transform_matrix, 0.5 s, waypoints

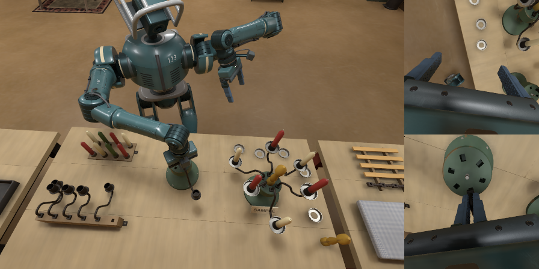R 536 5 167, 0 1 -100, -20 98 1, 8. L 328 287 311, 30 30 -91, 72 -69 1, 110. Base. Camera 851 -12 846, -54 16 -83, 27 96 1
right matrix: -0.981 -0.196 0.005 0.536 -0.196 0.981 0.006 0.005 -0.006 0.005 -1.000 0.167; gripper: 0.008
left matrix: 0.624 0.722 0.298 0.328 0.658 -0.692 0.297 0.287 0.421 0.010 -0.907 0.311; gripper: 0.110
base: 0.000 0.000 0.000

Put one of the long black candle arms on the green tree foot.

right matrix: -0.981 -0.195 0.011 0.536 -0.195 0.981 0.004 0.005 -0.011 0.002 -1.000 0.153; gripper: 0.022
left matrix: 0.625 0.722 0.298 0.328 0.658 -0.692 0.298 0.287 0.421 0.010 -0.907 0.311
